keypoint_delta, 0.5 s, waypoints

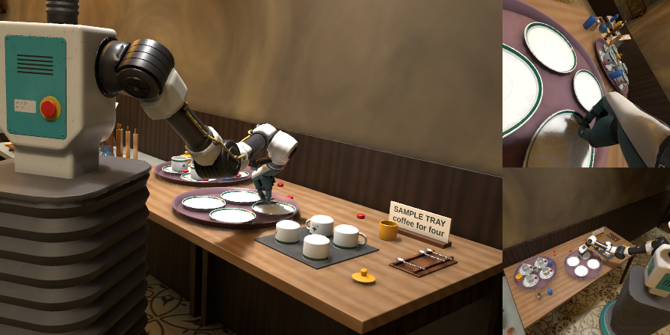R 70 482 1710, 20 97 16, -63 0 77, 0, tips 15 39 125, 16 55 126, 6 44 67, -10 42 60, -21 41 54. Base. Camera 1320, 1 22 98, 100 -5 0

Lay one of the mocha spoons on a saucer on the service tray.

R499511500501500501501500501t500504499i500495498m500499500r500500500l501500500 B500500500
